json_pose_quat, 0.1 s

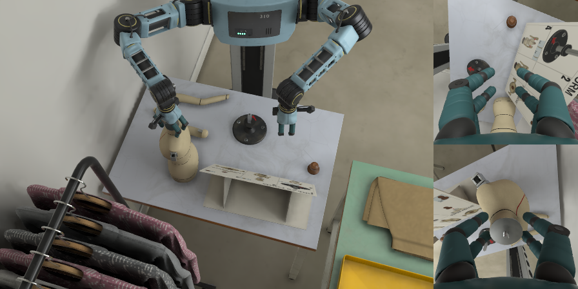R 498 -304 1075, 0 0 -100, -59 -81 0, 55, tips 19 -35 132, 19 35 131, -19 35 131, -19 -35 132. L 502 99 1062, 0 0 -100, 100 1 0, 34, tips 19 25 131, 19 -25 131, -19 -25 131, -19 25 131. Base. Camera 1323 -46 2531, -46 -6 -89, -1 100 -6
{"right": {"position": [0.498, -0.304, 1.075], "rotation": [0.001, 0.950, -0.311, 0.001], "gripper": 0.055, "thumb": [0.019, -0.035, 0.132], "index": [0.019, 0.035, 0.131], "middle": [-0.019, 0.035, 0.131], "ring": [-0.019, -0.035, 0.132]}, "left": {"position": [0.502, 0.099, 1.062], "rotation": [0.001, 0.705, 0.709, -0.001], "gripper": 0.034, "thumb": [0.019, 0.025, 0.131], "index": [0.019, -0.025, 0.131], "middle": [-0.019, -0.025, 0.131], "ring": [-0.019, 0.025, 0.131]}, "base": [0.000, 0.000, 0.000]}

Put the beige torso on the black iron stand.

{"right": {"position": [0.498, -0.304, 1.076], "gripper": 0.049, "thumb": [0.019, -0.030, 0.132], "index": [0.019, 0.030, 0.131], "middle": [-0.019, 0.030, 0.131], "ring": [-0.019, -0.030, 0.132]}, "left": {"gripper": 0.035, "index": [0.019, -0.026, 0.131], "middle": [-0.019, -0.026, 0.131]}}
